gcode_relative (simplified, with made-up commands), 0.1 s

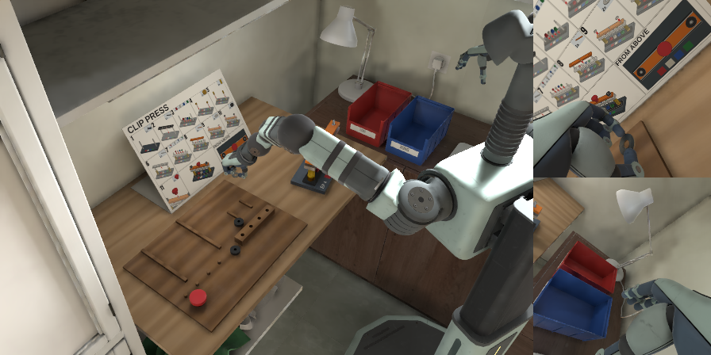R 427 -348 318, 0 0 -100, 100 0 0, 81, tips 13 -10 103, 18 89 104, 3 90 105, -11 90 102. L 620 383 61, 0 0 -100, -83 -55 0, 11, tips 14 -23 91, 15 -54 92, 5 -38 54, -8 -35 49. Base. Camera -394 822 1091, 64 -35 -69, -48 -88 0

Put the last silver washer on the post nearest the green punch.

T2 G91 G1 X-2.0 Y-19.1 Z10.7 A0.0 B0.0 C1.2 S0.0
